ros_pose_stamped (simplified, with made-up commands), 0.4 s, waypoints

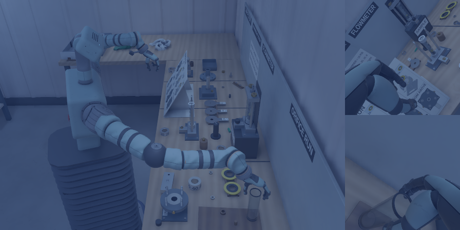R 583 -610 148, 0 0 -100, 82 -57 0, 60, tips 13 3 105, 20 75 105, 5 76 105. L 403 283 317, 0 0 -100, -87 49 0, 17, tips 12 -19 104, 12 -59 105, 6 -37 62. Base. Camera 51 -1377 1148, 22 80 -56, 96 -29 -4
right_pose: {position: {x: 0.5828, y: -0.6102, z: 0.1480}, orientation: {x: -0.887, y: -0.462, z: 0.001, w: 0.001}}
right_gripper: {position: 0.0597}
right_thumb: {thumb_x: 0.0125, thumb_y: 0.0032, thumb_z: 0.1045}
right_index: {index_x: 0.0205, index_y: 0.0754, index_z: 0.1052}
right_middle: {middle_x: 0.0055, middle_y: 0.0756, middle_z: 0.1051}
left_pose: {position: {x: 0.4025, y: 0.2827, z: 0.3173}, orientation: {x: -0.505, y: 0.863, z: 0.001, w: 0.000}}
left_gripper: {position: 0.0167}
left_thumb: {thumb_x: 0.0124, thumb_y: -0.0187, thumb_z: 0.1044}
left_index: {index_x: 0.0123, index_y: -0.0595, index_z: 0.1051}
left_middle: {middle_x: 0.0056, middle_y: -0.0366, middle_z: 0.0621}
base: {forward: 0.0000, left: 0.0000, turn_left: 0.000}

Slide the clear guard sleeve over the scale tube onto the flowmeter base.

right_pose: {position: {x: 0.5824, y: -0.6078, z: 0.1483}, orientation: {x: -0.887, y: -0.462, z: 0.001, w: 0.001}}
right_gripper: {position: 0.0598}
right_thumb: {thumb_x: 0.0126, thumb_y: 0.0032, thumb_z: 0.1045}
right_index: {index_x: 0.0204, index_y: 0.0749, index_z: 0.1051}
right_middle: {middle_x: 0.0054, middle_y: 0.0753, middle_z: 0.1051}
left_pose: {position: {x: 0.4025, y: 0.2827, z: 0.3174}, orientation: {x: -0.505, y: 0.863, z: 0.000, w: 0.000}}
left_gripper: {position: 0.0166}
left_thumb: {thumb_x: 0.0125, thumb_y: -0.0188, thumb_z: 0.1044}
left_index: {index_x: 0.0122, index_y: -0.0592, index_z: 0.1051}
left_middle: {middle_x: 0.0055, middle_y: -0.0368, middle_z: 0.0617}
base: {forward: 0.0001, left: 0.0001, turn_left: 0.000}
